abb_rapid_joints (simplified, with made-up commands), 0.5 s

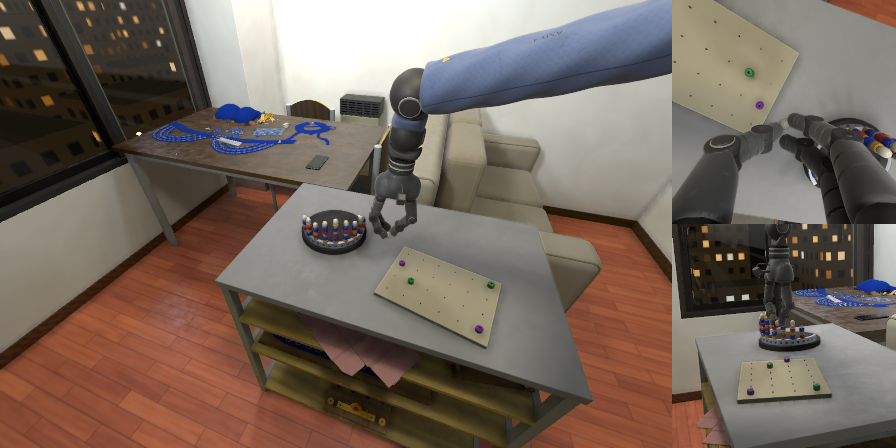R joints 118 25 -120 104 -66 22 80, 755 -86 137, -2 3 -100, 5 100 3, 0, tips 0 -12 176, 15 14 179, -15 5 176. Torso joints 555. Base. Camera 143 4 623, 78 7 -62, 9 -100 0
MoveAbsJ [118.4,25.4,-119.8,104.2,-65.9,21.7,79.6], v10, fine, tool0;
g_MoveTo 0.0;
Set_thumb [0.0,-12.2,176.3];
Set_index [15.2,13.8,178.9];
Set_middle [-15.2,4.7,175.7];
Set_torso [554.7];
Set_base [0.0,0.0,0.0];

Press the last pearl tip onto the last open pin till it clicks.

MoveAbsJ [115.5,16.3,-120.6,84.5,-65.8,28.7,73.6], v300, fine, tool0;
Set_thumb [0.0,-5.7,173.7];
Set_index [15.2,4.4,175.5];
Set_middle [-15.2,4.7,175.9];
